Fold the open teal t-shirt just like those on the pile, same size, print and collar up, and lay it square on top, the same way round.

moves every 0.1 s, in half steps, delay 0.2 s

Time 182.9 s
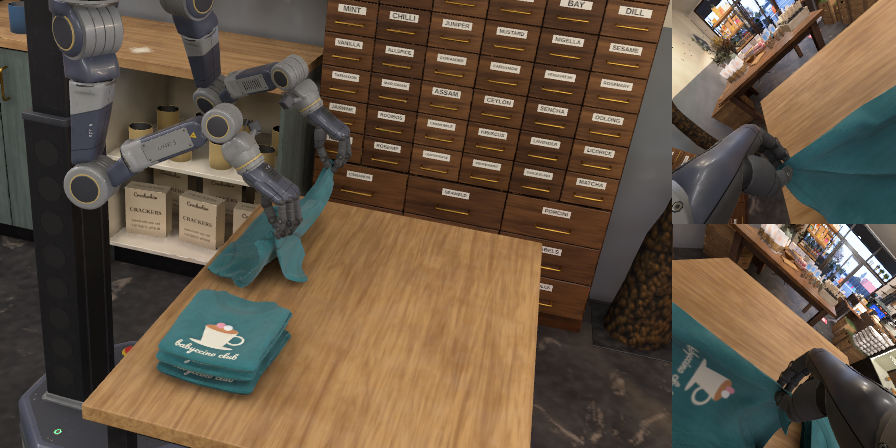C527 R487680595504600499596496473001t516544622i522560625m504559624r487555621l473557610e393670606 L512679680504600499404504527000t516455622i521441625m504444624r487447622l472445610e435664739

R519432492498500494500 L517434496498500494500
R522432493498498494500 L517434496498500494500
R522434493498500494500 L520434494497500495500
R523434492498500494500 L523434494497498495500
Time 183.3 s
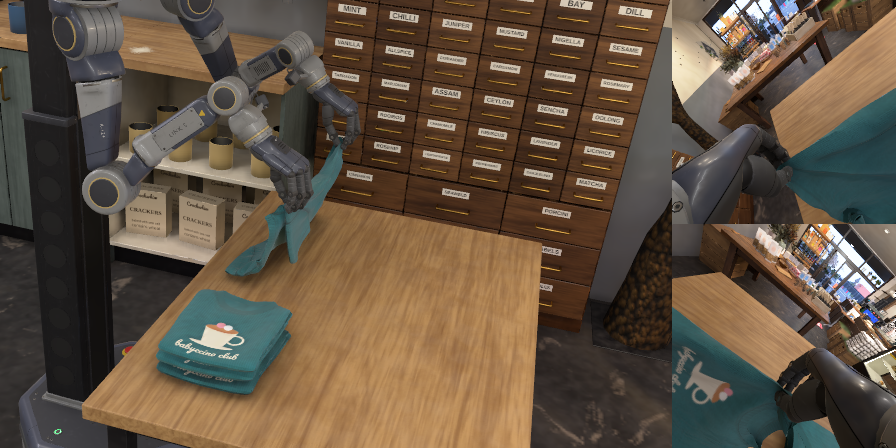C527 R492665593508600498596492473001t516544622i522560625m504560625r487555621l473557610e404669598 L517664679508600498404508527000t516455622i521441626m504444624r487447622l472445610e449658742

R528434491498498494500 L526434492498498494500e559458502
R534434489498498494500e560464460 L531434492499500491500e558454500
R538436489497500492500e559462463 L533434492499500491500e554458495
R538440489497500492500 L537438490497498492500e549460491
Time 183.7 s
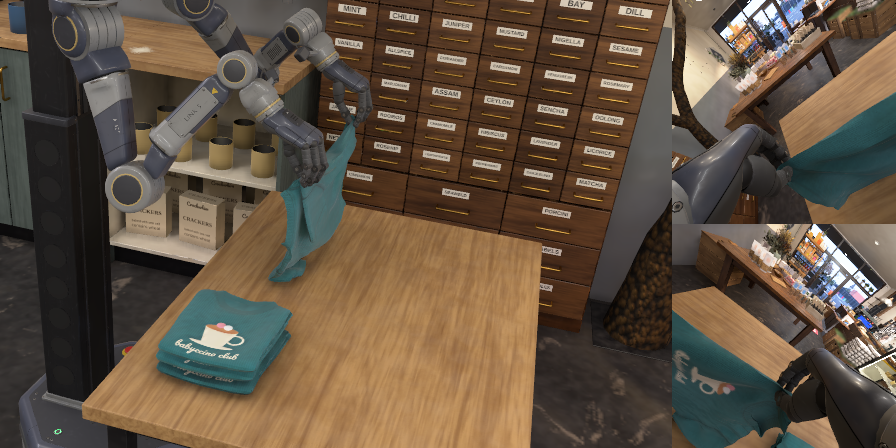C527 R499650591512599497596487474001t516544622i522560625m504560625r487555621l473557610e417664590 L523649677513599497404513526000t516455622i521441626m504444624r487447622l472445610e462650742

R540442488499498491500 L538442489497498492500e544460490
R541446485499500491500 L538448489497500492500e538462489
R540452488497500492500 L538452489497500492500
R541458489497500492500 L541458489497500492500
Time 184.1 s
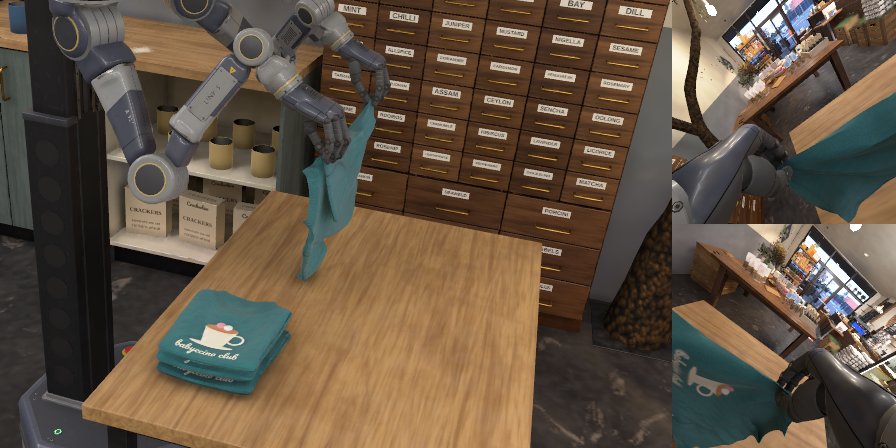C527 R509637589518598495595481475001t516544622i522560625m504560625r487555622l473557610e429655583 L532636675518598495405519525000t516455622i521441626m504444624r487447622l472445610e473641741

R540464488499500491500 L540466488497500492500
R540472488499500491500 L538472489499500491500
R540476488497500492500 L540474488499500491500
R540476488498500494500 L540476488498500494500
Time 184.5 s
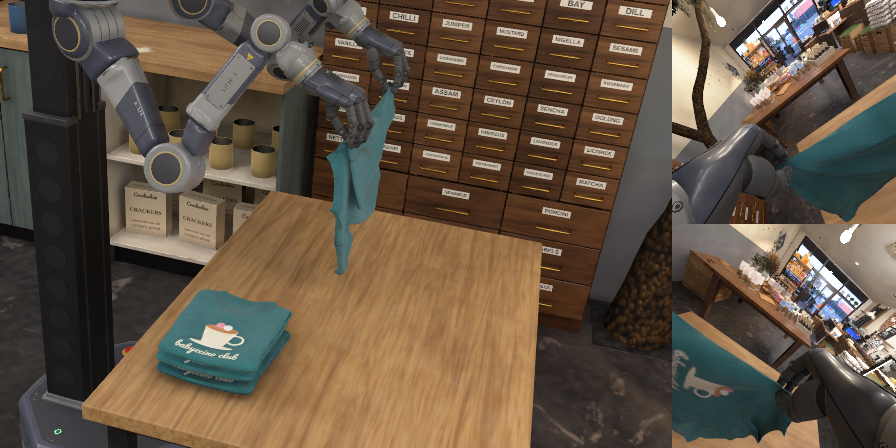C527 R519629586523597494594476475001t516544622i522560625m504560625r487555622l473557610e437648581 L542628672523597494406524525000t516455622i521441626m504444624r487447622l472445610e479634738

R538480489498500494500 L538480489498500494500
R536484488498500494500 L537482490498500494500
R534486489498500494500 L532486491498500494500e512482492
R531488492498500494500 L531488492498500494500
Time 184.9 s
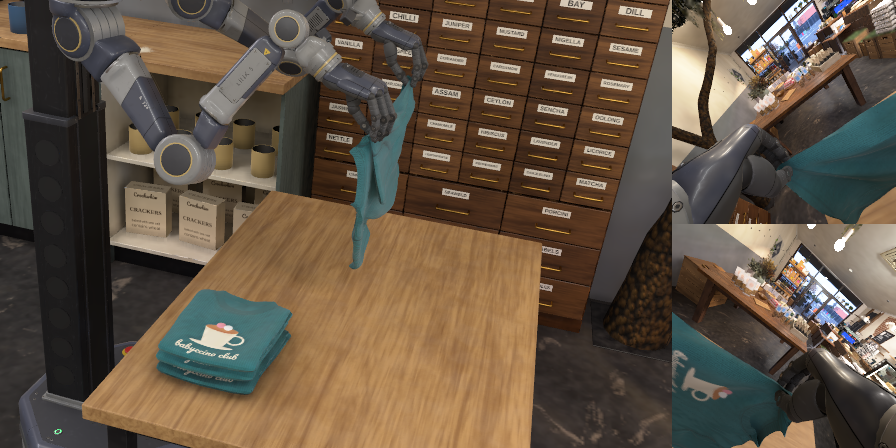C527 R528624583528596493593472475001t516544622i522560625m504560625r487555622l473557610e442643580 L551623670528596493408529525000t516455622i521441626m504444624r487447622l472445610e483630735

R526490492498500494500 L528490491497500495500
R523492492m500495498 L524492493m501504499
R520492494499500496500 L520492494499498496500
R512494497 L512494497
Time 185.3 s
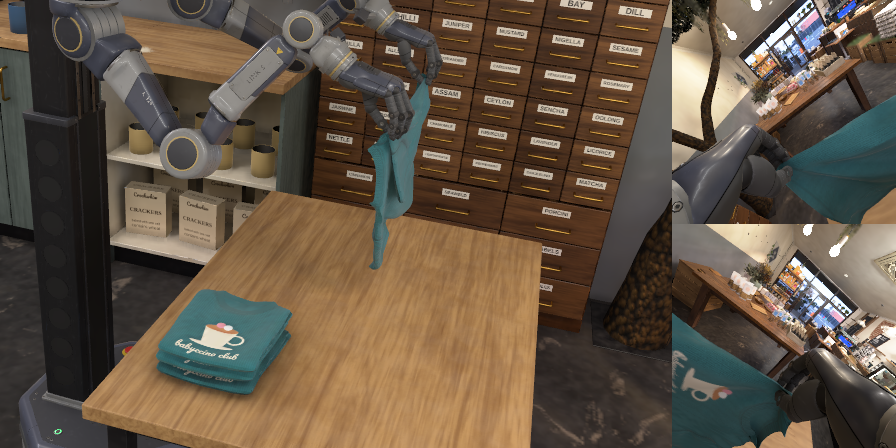C527 R536622581531595492592468476001t516544622i522560625m504560625r487555622l473557610e445640580 L559621668531595491408532524000t516455622i521441626m504444624r487447622l472445610e485627733

R503498498 Ll500501500
Lm500504498
hold
hold
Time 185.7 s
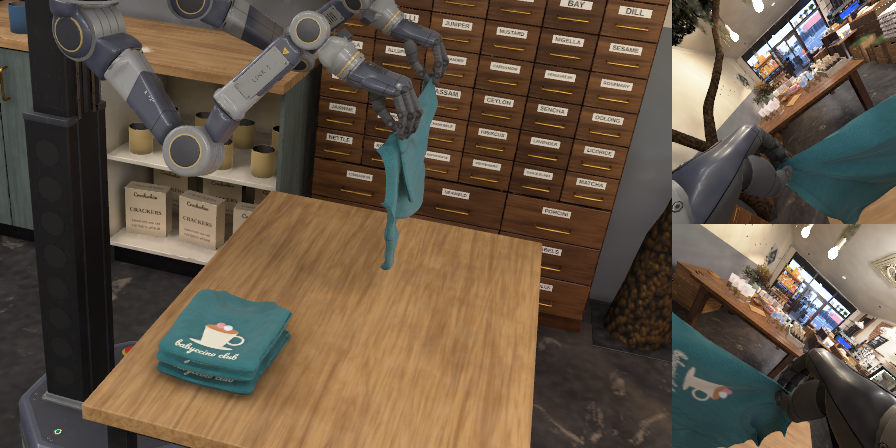C527 R539621581532594492591467476001t516544622i522560625m504560625r487555622l473557610e446639580 L561620667532594492409534524000t516455622i521441626m505444625r487447622l472445610e486626732

hold
hold
hold
hold
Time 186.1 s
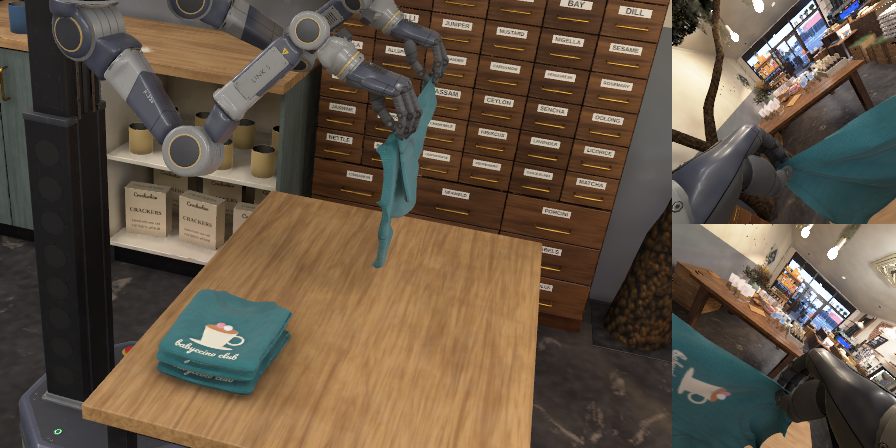C527 R539621581532594492591466476001t516544622i522560625m504560625r487555622l473557610e446639580 L561620667533594492409534524000t516455622i521441626m504444624r487447622l472446610e486626732

hold
hold
hold
hold
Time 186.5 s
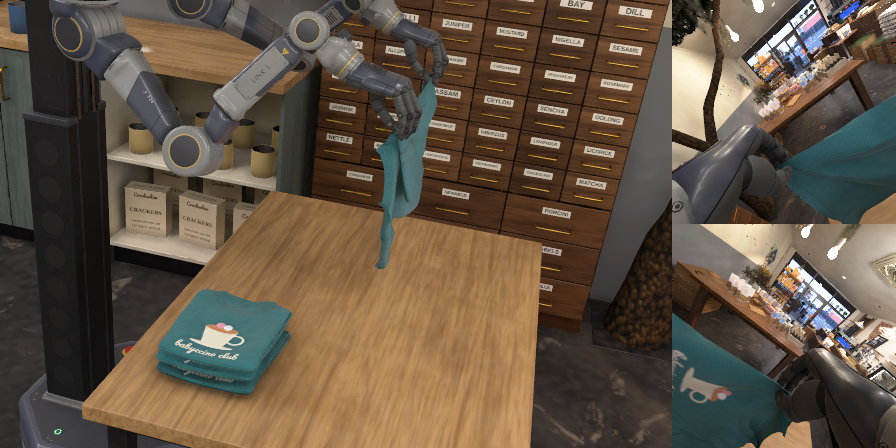C527 R539621581532594492591467476001t516544622i522560625m504560625r487555622l473557610e446639580 L561620667533594492409534524000t516455622i521441626m504444624r487447622l472446610e486626732

hold
hold
hold
hold
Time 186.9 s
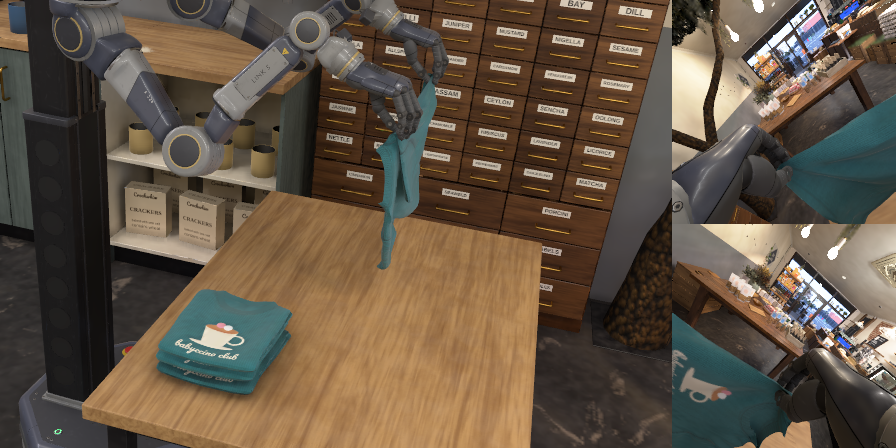C527 R539621581532594492591467476001t516544622i522560625m504560625r487555622l473557610e446639580 L561620667533594491409534524000t516455622i521441626m504444624r487447622l472446610e486626732

hold
hold
hold
R508498497499500498500 L508500497501502497500
R518498495498500497500 L518500495499502496500
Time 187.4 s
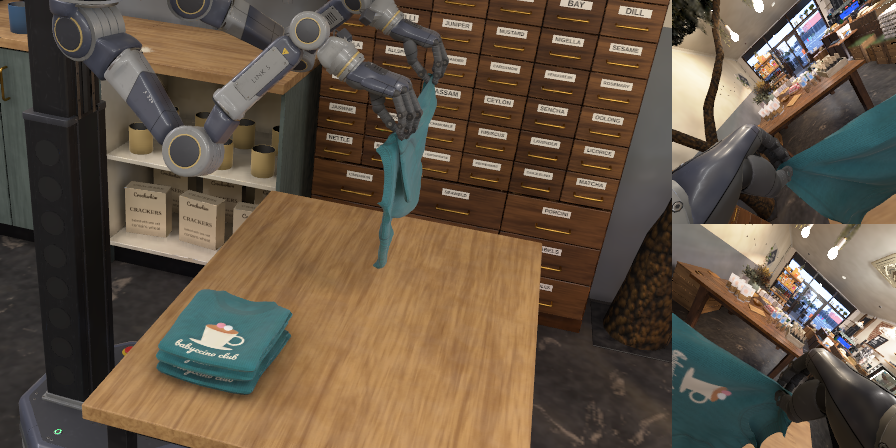C527 R539621581532594492591467476001t516544622i522560625m504560625r487555622l473557610e446639580 L561620667533594492409534524000t516455622i521441626m504444624r487447622l472446610e486626732

R523498494498500494500 L522502493498500494500
R524498493497500492500 L523500492498500494500
R525500491497500492500 L524502493498500494500
R525500491497500492500 L527502494497500492500
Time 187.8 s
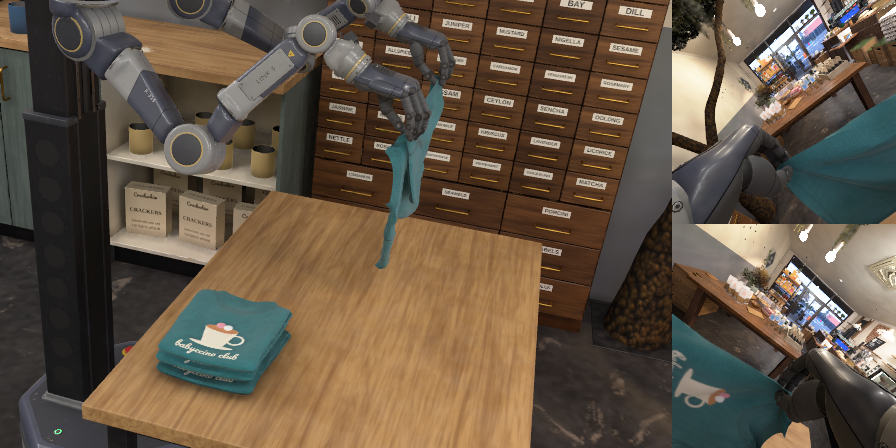C527 R543621580535593491590464476001t516544622i522560625m504560625r487555622l473557610e447638580 L566621666536593491410537524000t516455622i521441626m504444624r487447622l472446610e486626731

R528502491497500492500 L528504491497500492500
R531504492499500491500 L529506490497500492500
R529506490499500491500 L531508492496500491500e503498493
R531508489496500491500 L532510491498500489500
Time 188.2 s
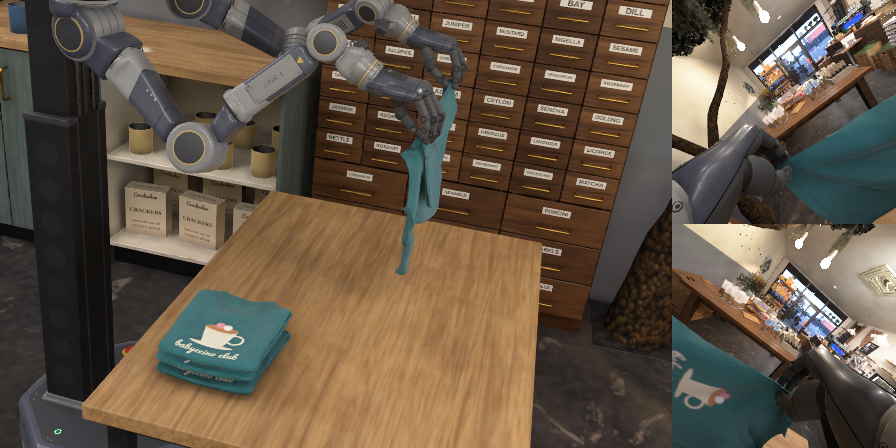C527 R550622578540591489588458477001t516544622i522560625m504560625r487555622l473557610e447637581 L573621664540591489412542524000t516455622i521441626m504444624r487447622l472446610e487626729

R534514489496500491500 L535516491498500489500
R534522489498500489500 L534526489498500489500
R523530492499500491500 L524530493497500492500
R508534497498502494500 L508534497498500494500
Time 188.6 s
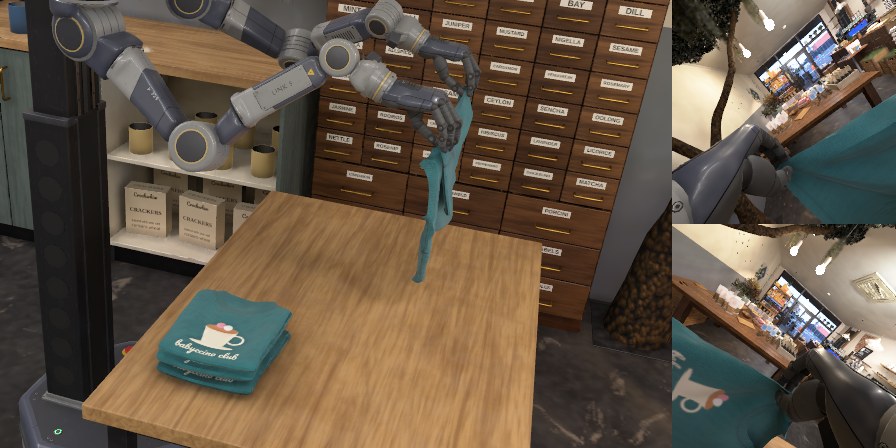C527 R559625575546588487585452478001t516544622i522560625m504560625r487555622l473557610e448637581 L581625662547588488415548523000t516455622i521441626m504444624r487447622l472446610e487627727

R486536504499502498500e482522498 L486536504499500498500
R468536509501500502500e474528498 L468536509499500503500
R456532510502500503500 L456530513501500504500
R452526510501500504500 L451526513502500503500
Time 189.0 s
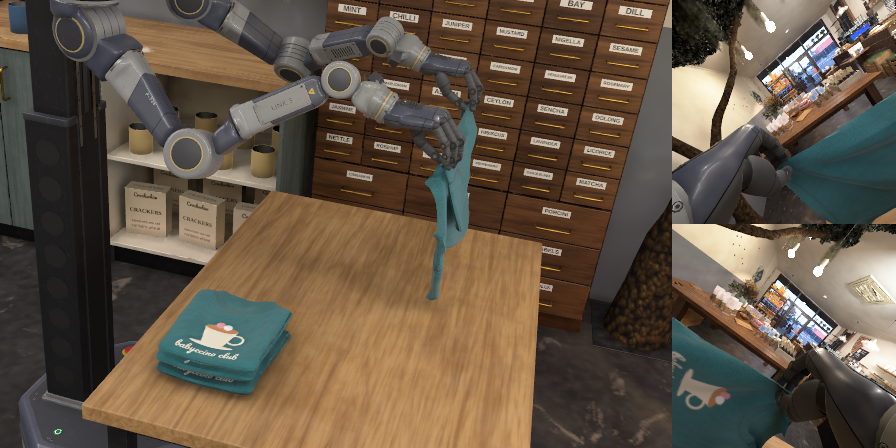C527 R559633575549586486583450478001t516544622i522560625m504560625r487555622l473557610e445641582 L582633662549586487417550523000t516455622i521441626m504444624r487447622l472446610e485632727

R453524512501500504500 L454526514502500503500
R453528512502500506500 L454528514502500506500e478524517
R457534512 L457532512e477524516
R461540509502500503500 L461540509501500504500
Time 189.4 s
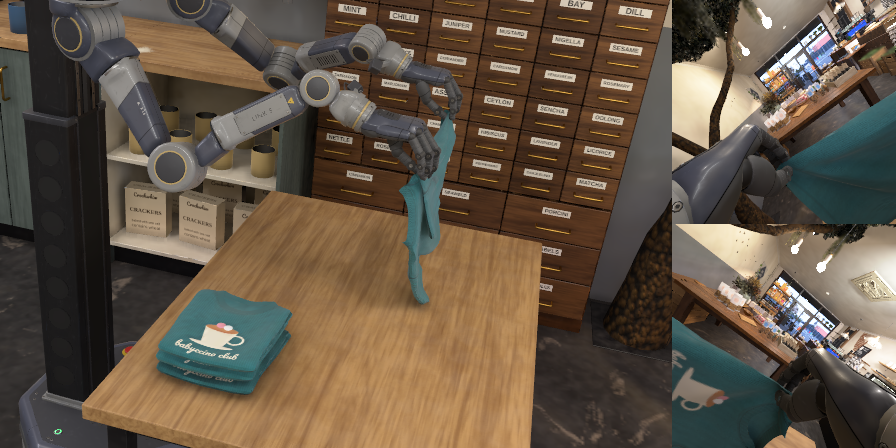C527 R549639578546588487585452477001t516544622i522560625m504560625r487555622l473557610e438649583 L572640664546588488415548523000t516455622i521441626m504444624r487447622l472446610e479639730

R461542509501500504500 L462542511501500504500
R461544509501500504500 L462544511502500503500
R461542509 L460542512502500503500
R459538511501500502500 L458538513
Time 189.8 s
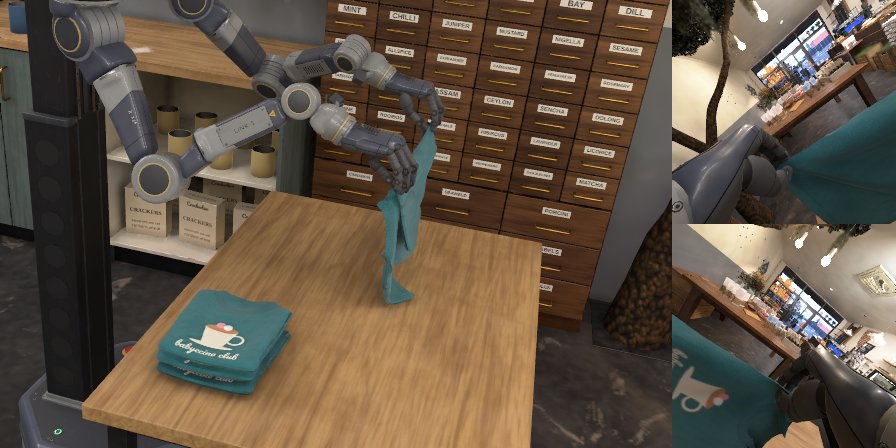C527 R540649580543589488586455477001t516544622i522560625m504560625r487555622l473557610e430656585 L563649667543589488414545523000t516455622i521441626m504444624r487447622l472446610e472646733

R456532513499500503500 L456534513501500502500
R451530513 L453530512501500502500e460526508
R451530513501500502500 L451530513499500503500
R453530512 L453530512499500503500
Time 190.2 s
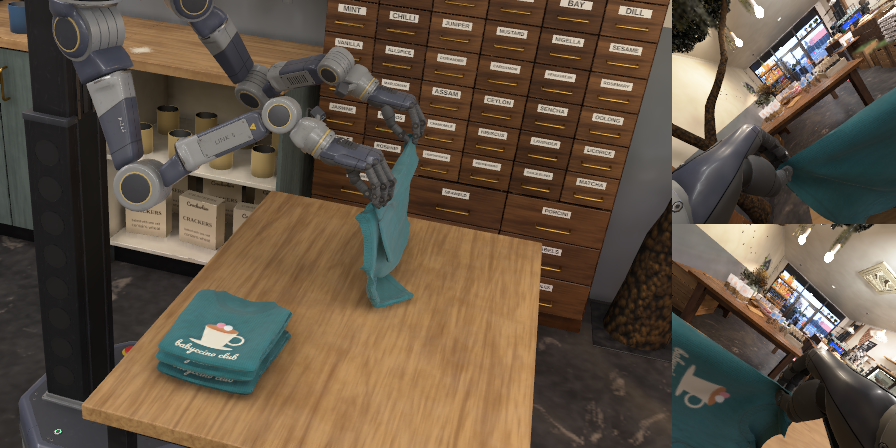C527 R531657582542590488587457477001t516544622i522560625m504560625r487555622l473557610e421662589 L554657669542590489413543524000t516455622i521441626m504444624r487447622l472446610e462654734

R455530511501500502500 L456530513501500502500
R456530510 L456530513
R457530512 L456530513501500502500
R457530512499500503500 L457530512
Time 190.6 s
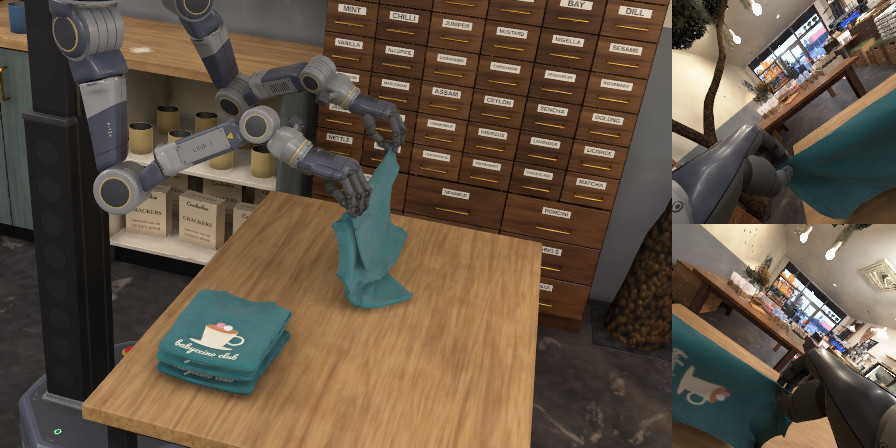C527 R521664585541591489588458477001t516544622i522560625m504560625r487555622l473557610e410667595 L544664672541591489413542523000t516455622i521441626m504444624r487447622l472446610e450661735

R459528511 L459528511
R461526509 L459528511e437518477
R461528509 L460528512501500502500e433516468
R462526511 L462526511e424516440
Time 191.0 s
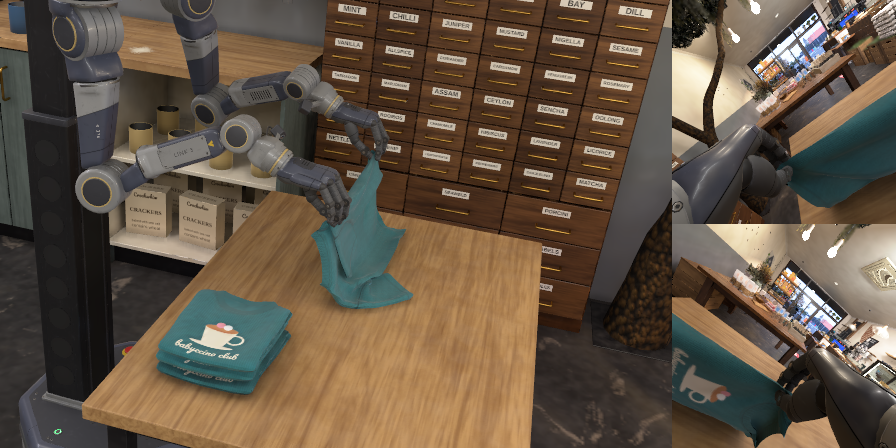C527 R512671587540591489588459477001t516544622i522560625m504560625r487555622l473557610e400670601 L535671675540591489412542524000t516455622i521441626m504444624r487447622l472446610e435667730

R463524510501500502500 L465524509e413514395
R467522508 L467520508e413500358
R468522507 L467520508e429486375
R468522507 L467524508e446480416
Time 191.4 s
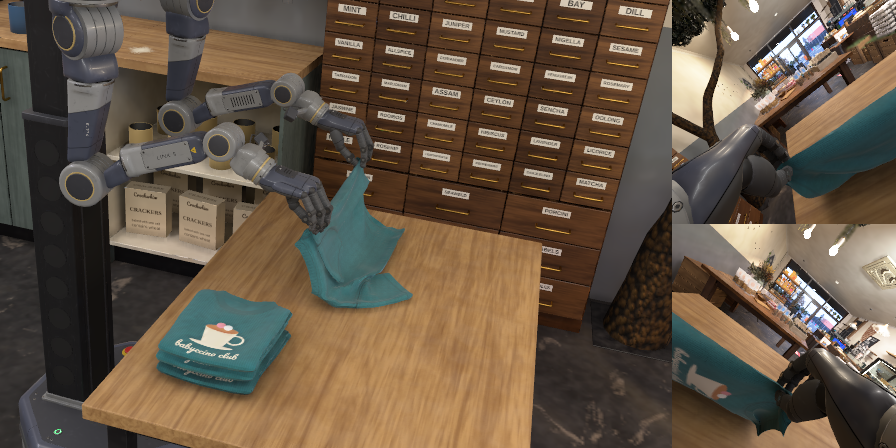C527 R504677590539591489588459477001t516544622i522560625m504560625r487555622l473557610e390671609 L527677677540591489412541523000t516455622i521441626m504444624r487447622l472446610e418670715

R471520507 L469522508e458482448
R475518509 L472518509e466484467
R475516509 L475518509e471486478
R476514507 L477516508e474488483
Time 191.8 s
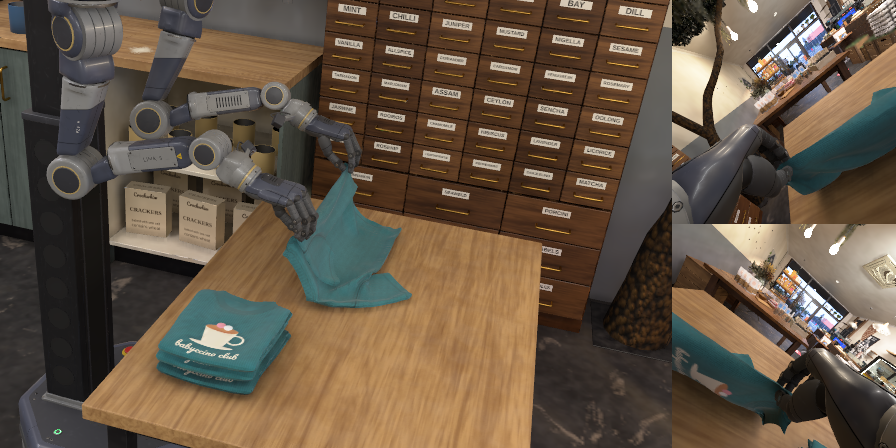C527 R497682591539591489588459477001t516544622i522560625m504560625r487555622l473557610e382670615 L521682678540591490412541524000t516455622i521441626m504444624r487447622l472446610e404667693

R479514504 L477514506e479488487
R482512505 L482512505e482490491
R488506503 L489506505
hold
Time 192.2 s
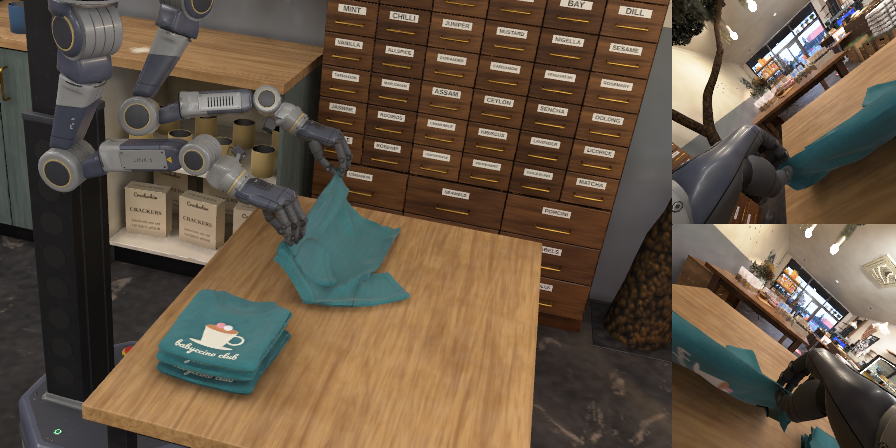C527 R493685592539591489588459476001t516544622i522560625m504560625r487555622l473557610e376668620 L516685680540591490412541524000t516455622i521441626m504444624r487447622l472446610e398664689

R498500501
hold
hold
hold
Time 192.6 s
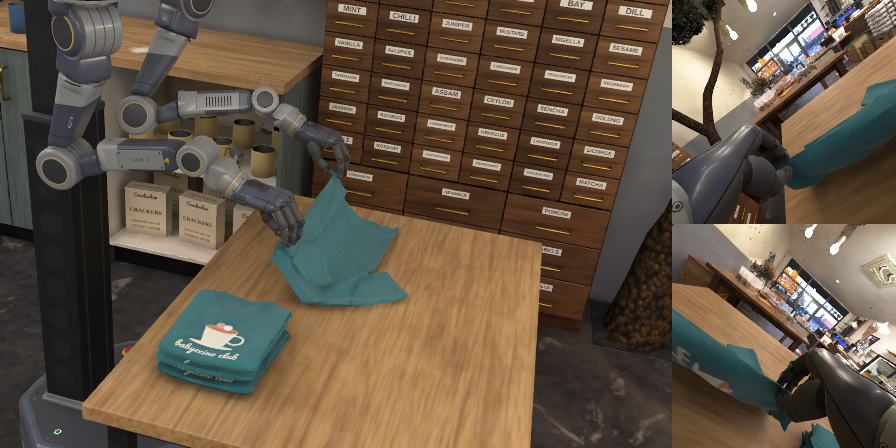C527 R492686592539591489588459477001t516544622i522560625m504560625r487555622l473557610e375668621 L515686680540591490412541524000t516455622i521441626m504444624r487447622l472446610e397663688

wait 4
L498500501e502506521
Le501512538
Le502512539
Le503508537
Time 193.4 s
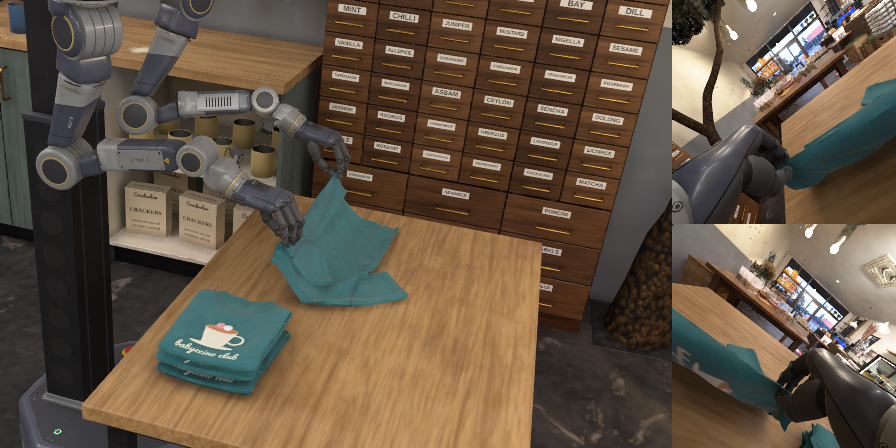C527 R492686592539591489588460476001t516544622i522560625m504560625r487555622l473557610e375668621 L515686680540591490412541524000t516455622i521441626m504444624r487447622l472446610e396663690

Le504506536
Le505506533
Le506506530
Le506506527
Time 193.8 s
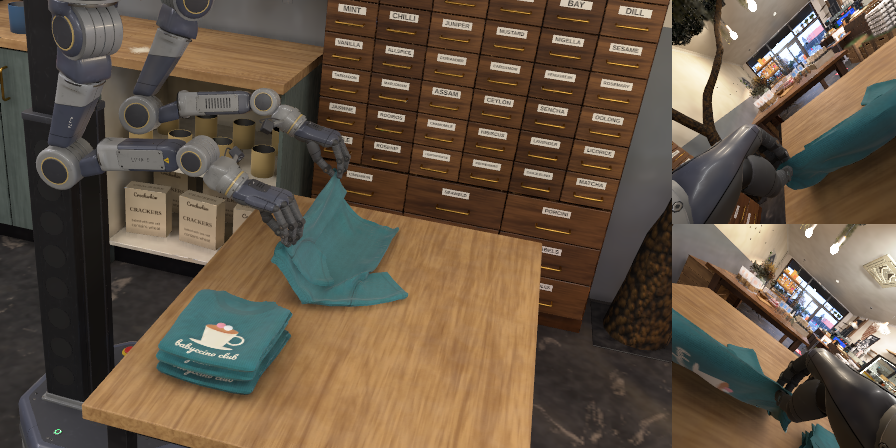C527 R492686592539591489588459477001t516544622i522560625m504560625r487555622l473557610e375668621 L515686680540591490412541524000t516455622i521441626m504444624r487447622l472446610e397665699

R496502501 L496500501
R491506504 L489506502e493498512
R486510504 L484510506
R483512504 L482512505
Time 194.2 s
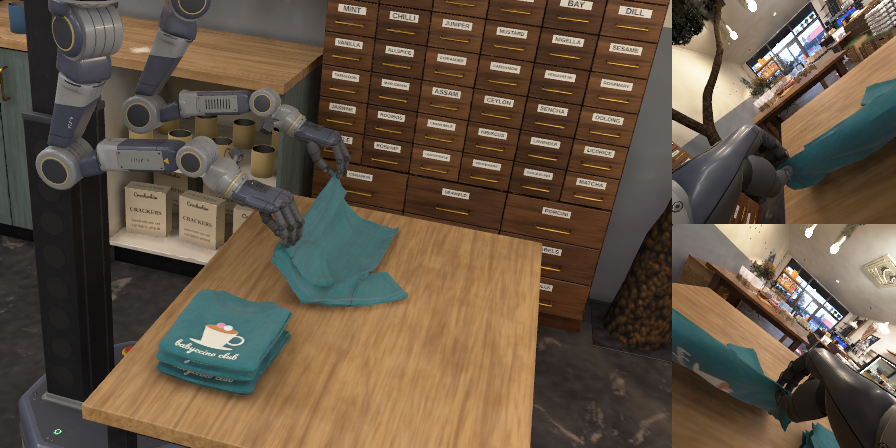C527 R491686592539591489588460476001t516544622i522560625m504560625r487555622l473557610e375668621 L515686680540591490412541524000t516455622i521441626m504444624r487447622l472446610e397667704

R479514504 L480516506
R476516507499500498500 L477518506
R474520508 L474520508
R474522508 L472520509
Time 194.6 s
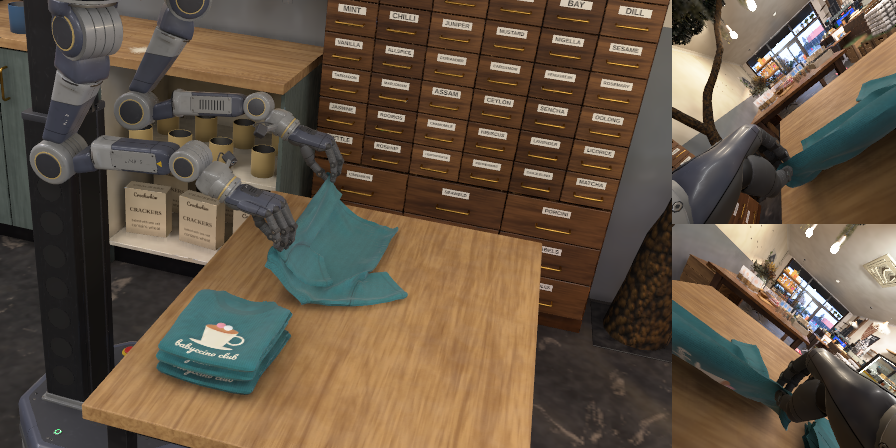C527 R488690593539591489588459477001t516544622i522560625m504560625r487555622l473557610e371666624 L511690681540591490412541524000t516455622i521441626m504444624r487447622l472446610e393665704

R471522507 L471522510499500498500
R468522509 L469524508
R466524511499500498500e470480520 L468524509
R465524509e469480516 L466524511
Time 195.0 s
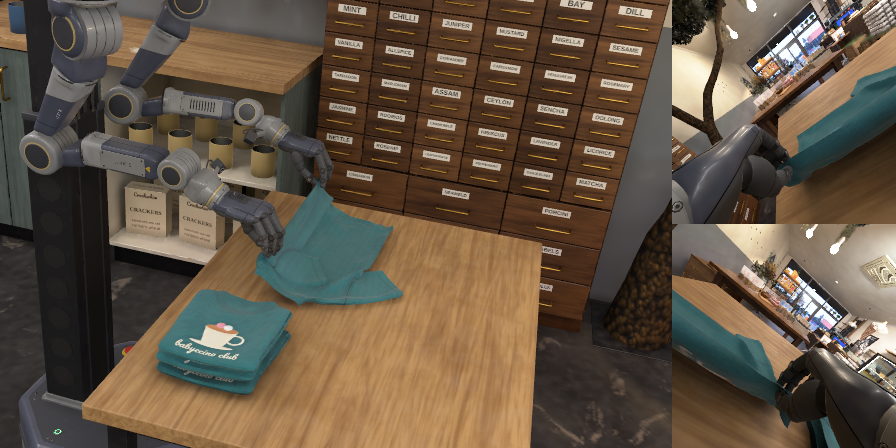C527 R482695595540591489588459477001t516544622i522560625m504560625r487555622l473557610e365663628 L505695683540591489412542524000t516455622i521441626m504444624r487447622l472446610e386662704

R467524508e469480508 L465524509499500498500
R468524509501500497500e469480504 L465524509
R465524509 L466524511501500497500
R465522509 L468522509
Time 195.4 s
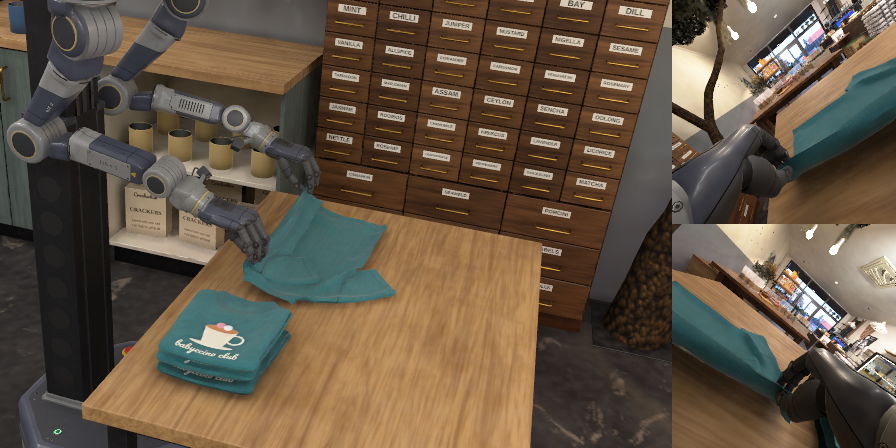C527 R475700597541591489588458477001t516544622i522560625m504560625r487555622l473557610e358659631 L498700685541590489413543523000t516455622i521441626m504444624r487447622l472446610e379658707

R467520508499500498500 L468520509
R469520508 L469520511
R469518508 L471518510
R471514507 L472514509
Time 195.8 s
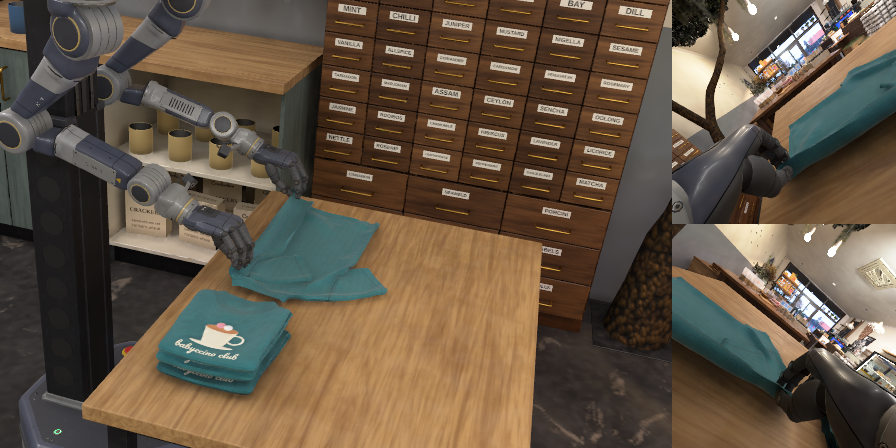C527 R467705599542590488587456477001t516544622i522560625m504560625r487555622l473557610e351654631 L490705687542590489413543524000t516455622i521441626m504444624r487447622l472446610e373653713

R474512508 L474512508
R478512507 L477512506
R481510503 L480510506
R483508504 L482506505
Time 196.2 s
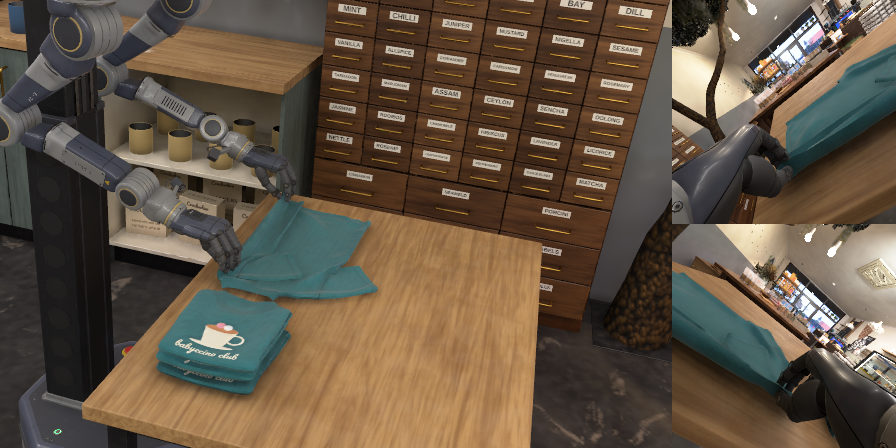C527 R461708601542590488587456477001t516544622i522560625m504560625r487555622l473557610e346651630 L484708688542590489413543524000t516455622i521441626m504444624r487447622l472446610e370650719

R488504503 L488504503
hold
L500500500
R500500500 L500500500
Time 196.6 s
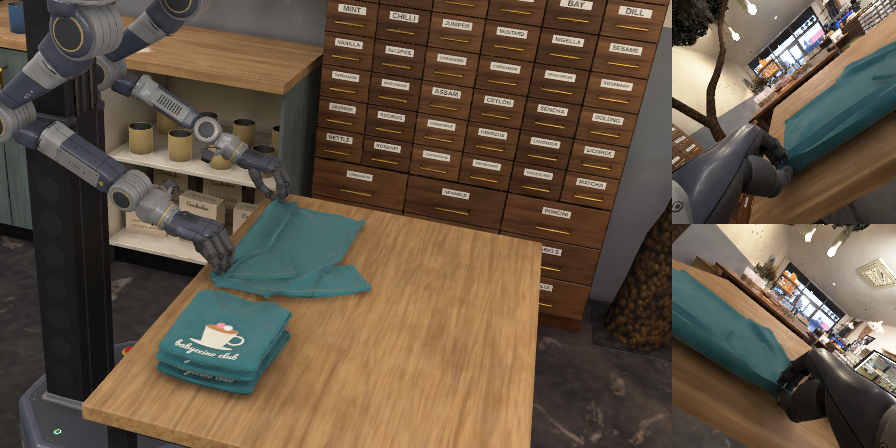C527 R458710601542590488587456477001t516544622i522560625m504560625r487555622l473557610e343649629 L481710689542590489413543524000t516455622i521441626m504444624r487447622l472446610e368648722

hold
L500500500499500498500
hold
R500502500
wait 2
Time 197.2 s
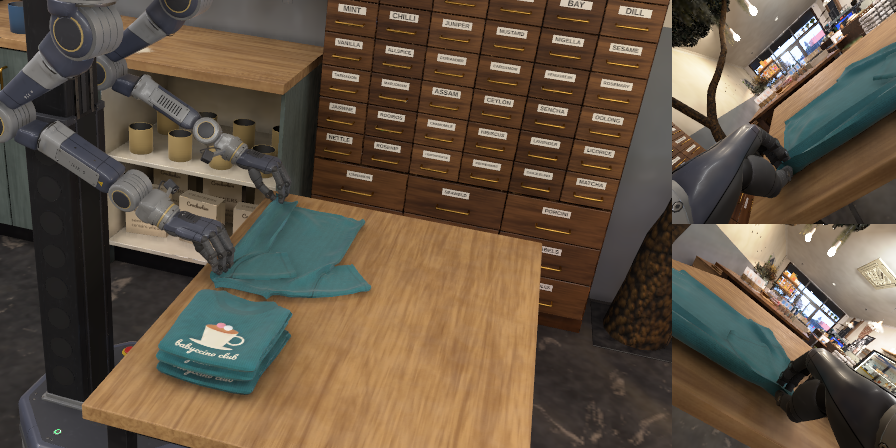C527 R458710601542590488587456477001t516544622i522560625m504560625r487555622l473557610e343648629 L481710689543590489413544523000t516455622i521441626m504444624r487447622l472446610e368647723

hold
Rt501511495i499489496m500495498r501500500 Lt501488495i500511496m500503499l500499500
R500498500t500502499i499494498m500498499r500503500l500503500 Lt500498499i500506498m500500499r500496500l500495500
Rt499492502i499499500m500501500r500506500l500506500 Lt499509501i500500499m500496500r500492500l499492500
Rt499489502i500501500r500506500 Lt499512503i500497500m500495501r500492500l499492500
Rt499489502i500503500m500502500l500504500 Lt499512502i500496500l500495500
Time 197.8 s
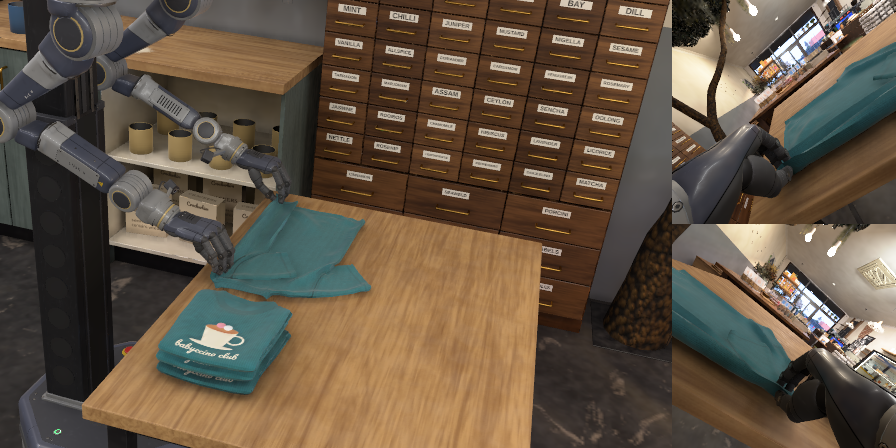C527 R458710601542590488587456477001t516544622i521560625m504560625r487556622l473557610e343649629 L481710689543590489413544523000t516455622i521441626m504443625r487446622l472444610e368648723

Rt499494501i500502500 Lt500507501i500497500
Rt500494500i500505500m500505500r500505500l500505500 L499498498t500506500i500495500m500496500r500495500l501495500
Rt500496500 L497498499i500496500m500496500
R497498499t500494500i500506500m500506500r500506500l500506500 L498498501501500502500t500505500i500494500m500494500r500494500l500494500
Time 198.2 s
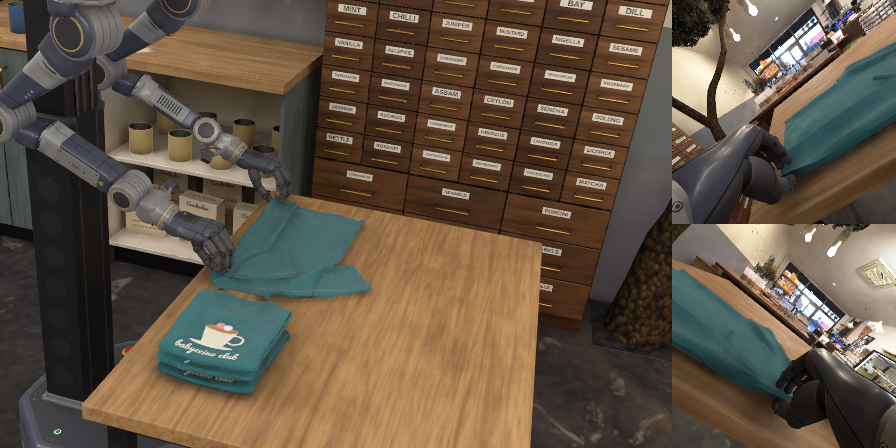C527 R458710601542590488587456477014t515532624i521561625m504562625r487562622l473563610e343648629 L481710689543590489413544523015t515468624i521438625m504439625r487439622l472436610e368648723

R497496499501500502500 L498496501
R498494501501500504500t500495500i500505500m500504500r500504500l500505500 L497494499501500504500t500505500i500496500m500495500r500495500l500495500
R497492502501500504500i500503500r500503500 L496492501502500506500t500503500r500497500
R494488502502500506500t500497500i500503500m500503500r500503500l500503500 L494488502502500506500t500503500i500497500m500497500r500497500l500497500
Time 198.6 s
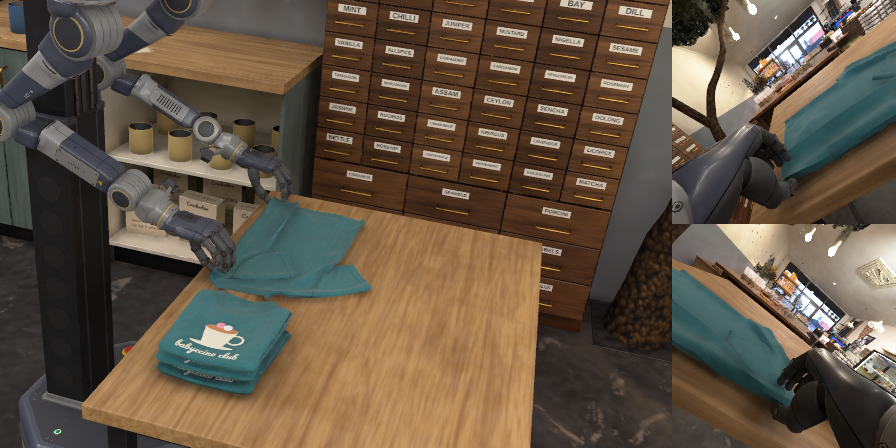C527 R458709601542590489587457477026t515526624i521567625m504568625r487568622l473570610e343648629 L481709689542590489413543523026t515474624i521432625m504433625r487432622l472430610e368647722

R491482501503500508500 L492484503502500506500
R494476502504500509500t500498500i500502500m500502500r500502500l500502500 L492478503503500508500t500502500i500498500m500498500r500498500l500498500
R497470502503500512500 L496470501503500512500
R497474499501500509500 L497474499502500511500
